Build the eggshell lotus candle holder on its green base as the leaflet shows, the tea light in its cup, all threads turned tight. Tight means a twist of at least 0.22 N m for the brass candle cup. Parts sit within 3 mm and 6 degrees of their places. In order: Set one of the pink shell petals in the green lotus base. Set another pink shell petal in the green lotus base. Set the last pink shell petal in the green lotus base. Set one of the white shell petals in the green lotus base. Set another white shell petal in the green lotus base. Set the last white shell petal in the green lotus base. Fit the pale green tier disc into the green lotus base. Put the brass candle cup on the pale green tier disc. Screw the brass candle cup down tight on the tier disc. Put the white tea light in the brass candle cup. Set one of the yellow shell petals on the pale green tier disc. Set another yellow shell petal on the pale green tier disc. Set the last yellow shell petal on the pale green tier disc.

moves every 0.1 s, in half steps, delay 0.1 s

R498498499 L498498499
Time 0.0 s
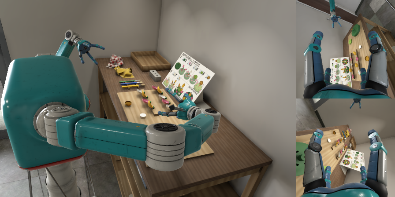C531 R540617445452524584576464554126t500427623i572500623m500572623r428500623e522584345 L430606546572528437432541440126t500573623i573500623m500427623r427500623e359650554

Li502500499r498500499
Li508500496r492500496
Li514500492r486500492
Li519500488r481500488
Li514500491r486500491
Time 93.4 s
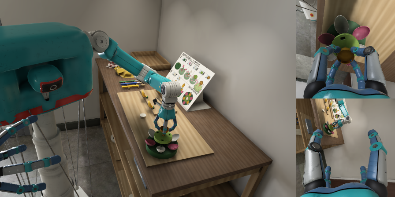C531 R455583330562524575577464448126t500427623i572500623m500572623r428500623e353557310 L535656452499600500510500599037t500525622i525500623m500475623r475500623e507616517

L499498502
L497502501
L496506499502500501500
L498508499
L499508502
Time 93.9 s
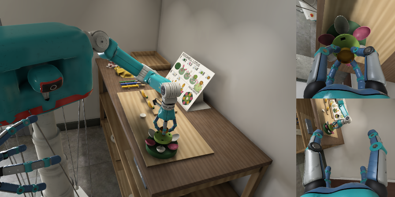C531 R455583330562524575577464448126t500427623i572500623m500572623r428500623e353557310 L535657452499600500510500599037t500525622i525500623m500475623r475500623e507616517

L499508502
L497508501
L497508501
L499508502
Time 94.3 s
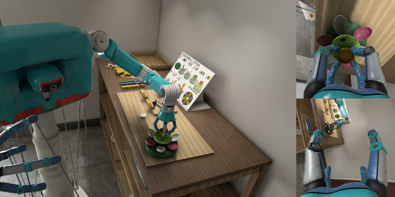C531 R455583330562524575577464448126t500427623i572500623m500572623r428500623e353557310 L535659452499600501510500599037t500525622i525500623m500475623r475500623e506617517

L500506500
L499496502
Li462499476r538499475
Li463499476r538499475
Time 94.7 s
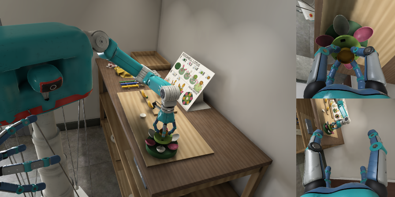C531 R455583330562524575577464448126t500427623i572500623m500572623r428500623e353557310 L535660452499600500510500599037t500525622i525500623m500475622r475500623e506617517

Li462499475r537499475
Li462499476r538499475
Li462499476r538499475
L499498502500502500500i462499476r538499475
L497498501500532500500i462499476r538499475
L497500501500570500500i462498475r538498475
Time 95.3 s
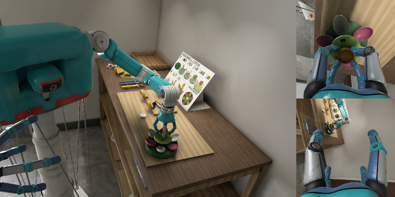C531 R455583330562524575577464448126t500427623i572500623m500572623r428500623e353557310 L535660452499600500511500599037t500525622i525500623m500475622r475500623e506617517

L500500500500588500500i463498476r538498475
L500500500497594501500i462498476r538498476
L500500500497594501500i462498476r537498476
L500500500500594500500i462498476r537498476
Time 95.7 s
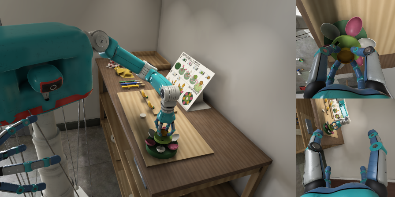C531 R455583330562524575577464448126t500427623i572500623m500572623r428500623e353557310 L535660452499600500566500575037t500525622i525500623m500475622r475500623e509612519

L500500500500594500500i462498475m501537476r537498475
L500500500498594499500i462498475m501537476r538498475
L500500500497594501500i462498476r537498476
L500500500499594502500i462498476r537498476
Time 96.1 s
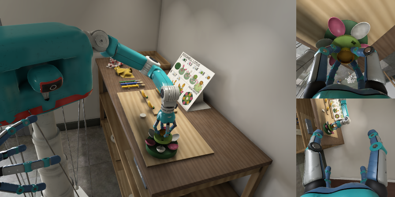C531 R455583330562524575577464448126t500427623i572500623m500572623r428500623e353557310 L535660452499600501599501514037t500525622i525500623m500475622r475500623e513605520

L500500500500594500500i462498476r537498476
L500500500498594499500i462498476m501537476r537498476
L500500500497594501500i462498476r537498476
L500500500499594502500i462498476m501537476r537498476
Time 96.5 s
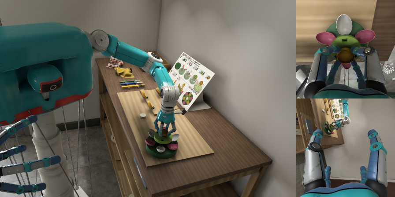C531 R455583330562524575577464448126t500427623i572500623m500572623r428500623e353557310 L535661452499600501583501445037t500525622i525500623m500475622r475500623e515600521

L500500500500594500500i462498476r538498476
L500500500498594499500i462498476r537498476
L500498500497594501500i462498476r538498476
L500498500499594502500i463498476r538498476
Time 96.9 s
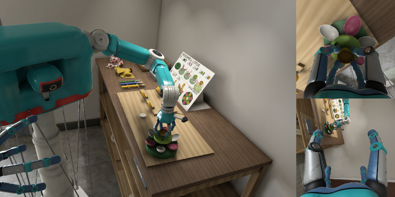C531 R455583330562524575577464448126t500427623i572500623m500572623r428500623e353557310 L535661452499600501527501404037t500525622i525500623m500475622r475500623e517596521

L500500500500594500500i462498476r537498476
L500500500500594500500i463498476m501537476r538498475
L500500500497594501500i463498476m501537476r538498475
L500498500497594501500i463498476m501537476r538498475
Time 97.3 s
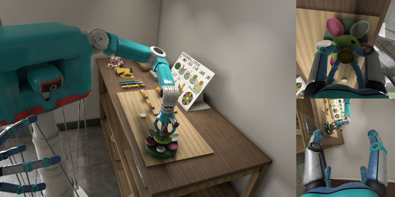C531 R455583330562524575577464448126t500427623i572500623m500572623r428500623e353557310 L535661452499600501457501410037t500525622i525500623m500475622r475500623e518593520

L501498498500594500500i463498476m501537477r538498476
L501500498500594500500i463498476m501537477r538498476
L500498500500594500500i463498476m501537476r538498475
L500500500499594502500i463498476m501537476r538498475
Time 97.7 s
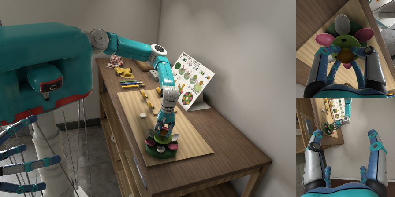C531 R455583330562524575577464448126t500427623i572500623m500572623r428500623e353557310 L535661452499600501408500461037t500525622i525500622m500475622r475500623e520590520

L501500498499594502500i463498476m501537476r538498475
L500498500498592499500i463497476m501537476r538497475
L498498499498594499500t500474485i463497476m501537476r538497475
L501500498500594500500i463497476m501537476r538497475
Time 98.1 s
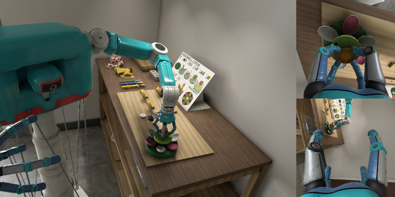C531 R455583330562524575577464448126t500427623i572500623m500572623r428500623e353557310 L535661452499600500405499530037t500525622i525500622m500475622r475500623e520587520

L501500498500588500500i463497476m501537476r538497475
L500498500500554500500i463497476m501537476r538497475
L500500500500520500500i463497476m501537476r538497475
Li463497476m501537476r538497475
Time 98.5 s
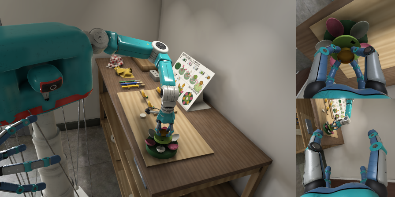C531 R455583330562524575577464448126t500427623i572500623m500572623r428500623e353557310 L535661452499600501438499578037t500525622i525500622m500475622r475500623e521585519

Li463497476m501537476r538497475
Lt500480490i470498484m501530484r530498483
L501498498t500493497i489499496m500511496r511499496
L500496500t500501500i501500500m500499500r499500500
Lt500502500i502500500m500498500r498500500
L498498499500492500500t500502500i502500500m500497500r497500500
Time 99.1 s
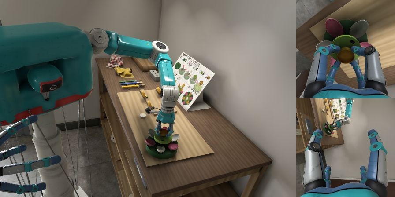C531 R455583330562524575577464448126t500427623i572500623m500572623r428500623e353557310 L535661452499600501439499579041t500527623i527500623m500473623r473500623e521585519

L498498499500454500500t500503500i503500500m500497500r497500500
L500498500500412500500t500504500i505500500m500495500r495500500
L499498502500394500500t500504500i504500500
L499498502500392500500t500502500
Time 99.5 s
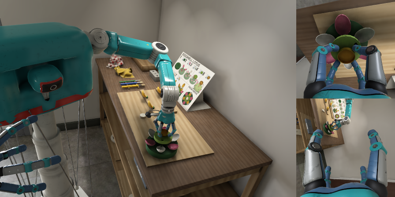C531 R455583330562524575577464448126t500427623i572500623m500572623r428500623e353557310 L535661451499600500411499545049t500532623i531500623m500470623r469500623e521586519

L497498501500392500500
L497498501500392500500
L499498502502392501500
L499496502503390499500
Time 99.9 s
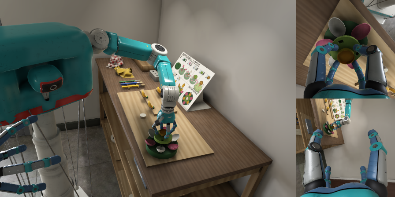C531 R455583330562524575577464448126t500427623i572500623m500572623r428500623e353557310 L535661452499600500406499465052t500533623i532500623m500468623r467500623e520589520

L499496502501392498500
L497498501500392500500
L498498499500390500500
L499498502501392498500
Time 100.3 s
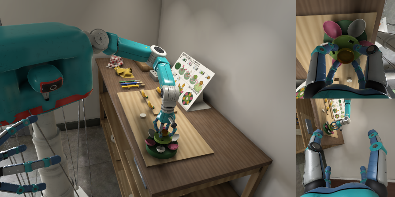C531 R455583330562524575577464448126t500427623i572500623m500572623r428500623e353557310 L535661452499600500463500407052t500533623i532500623m500468623r467500623e519592520

L499498502503392499500
L497498501502390501500
L497498501500392500500
L499496502501392498500e489524502
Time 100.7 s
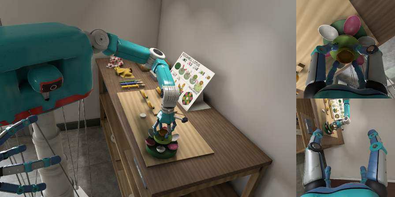C531 R455583330562524575577464448126t500427623i572500623m500572623r428500623e353557310 L535661452499600501544501410052t500533623i532500623m500468623r467500623e518595520

L500498500501392498500
L500498500500392500500
L497498501500390500500
L497498501503390499500
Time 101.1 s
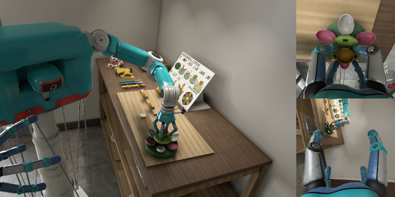C531 R455583330562524575577464448126t500427623i572500623m500572623r428500623e353557310 L535661452499600500596501471052t500533623i532500623m500468623r467500623e515600521

L499498502503392499500
L499498502500392500500
L497498501500392500500
L498496499502392501500
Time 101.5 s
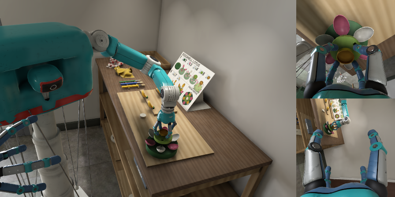C531 R455583330562524575577464448126t500427623i572500623m500572623r428500623e353557310 L535661452499600500586501551052t500533623i532500623m500468623r467500623e513605520

L500496500503392499500
L499498502501398498500
L497498501500438500500
L497498501500480500500
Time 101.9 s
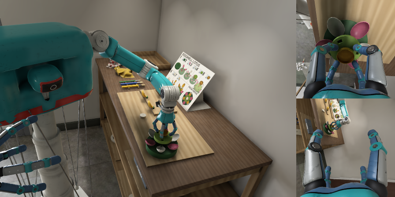C531 R455583330562524575577464448126t500427623i572500623m500572623r428500623e353557310 L535661452499600500527500596052t500533623i532500623m500468623r467500623e510611519

hold
L499498502500500500500
Lt500497500i496500500m500504500r505500500
L500496500t500496500i495500500
L500494500m500504500r505500500
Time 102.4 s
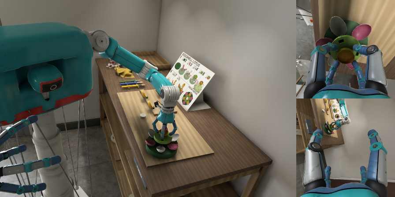C531 R455583330562524575577464448126t500427623i572500623m500572623r428500623e353557310 L535661452499600500523500597051t500532623i532500623m500468623r468500623e509611519

Lt500496500i495500500m500504500r506500499
Lt500496501i495500500m500504500r505500500
Li499500500m500504500r505500500
L498498499500508500500t500499500i498500500m500501500r501500500
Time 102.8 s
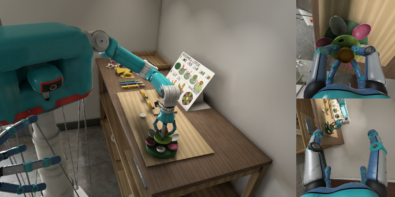C531 R455583330562524575577464448126t500427623i572500623m500572623r428500623e353557310 L535660452499600500523500597041t500527623i527500624m500473623r473500624e509611519

L498498499500546500500t500495497i490500496m500508497r509500496
L500498500500588500500t500490495i483500493m500515494r516500493
L500498500497606501500t500490496i484500494m500514495r515500494e513478506
L500498500497610501500t500490496i483500493m500515494r516500493
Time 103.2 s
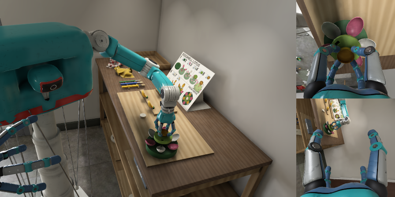C531 R455583330562524575577464448126t500427623i572500623m500572623r428500623e353557310 L535660452499600501564500577039t500526622i526500623m500474623r475500623e511608519

L500496500498610499500t500489496i481500493m500517494r518500493
L500496500498610499500t500487495i479500491m500518492r519500491
L500496500498610499500
L500496500500610500500m500519492r519500492
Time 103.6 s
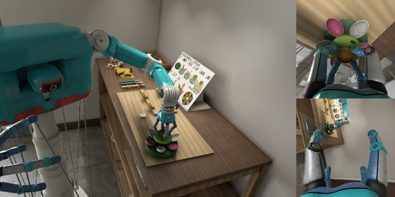C531 R455583330562524575577464448126t500427623i572500623m500572623r428500623e353557310 L535661452499600501600501505038t500526622i526500623m500475623r475500623e514603520

L500496500500610500500
L500496500497610501500
L500496500497610501500
L501496498498610499500
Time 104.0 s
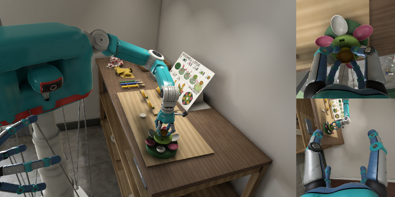C531 R455583330562524575577464448126t500427623i572500623m500572623r428500623e353557310 L535661452499600501570501429038t500526622i526500623m500475623r475500623e516598521

L501496498498610499500
L501496498499610502500
L501496498499610502500
L501496498497610501500
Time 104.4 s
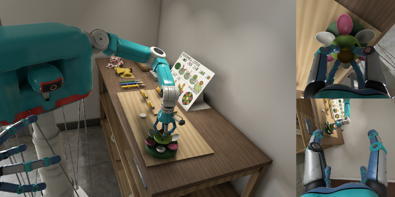C531 R455583330562524575577464448126t500427623i572500623m500572623r428500623e353557310 L535661452499600501494501400038t500526622i526500623m500474623r475500623e518593520

L501496498498610499500
L501496498498610499500
L501496498497610501500
L501496498499610502500
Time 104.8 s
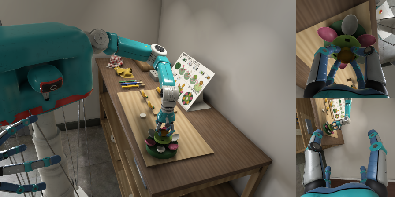C531 R455583330562524575577464448126t500427623i572500623m500572623r428500623e353557310 L535661452499600501422500438038t500526622i525500623m500475623r474500623e520590520

L499496497500610500500
L499496497498610499500
L499496497497610501500t500488495i481500492r521500491
L499496497499606502500
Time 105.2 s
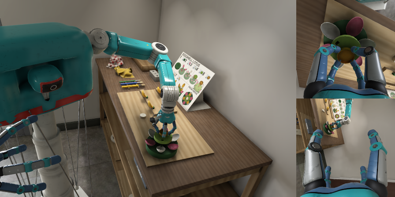C531 R455583330562524575577464448126t500427623i572500623m500572623r428500623e353557310 L535661452499600501401499517038t500526622i525500623m500475623r474500623e521587520

L499496497500580500500
L499496497500552500500
L499496497500538500500
L499496497498536499500
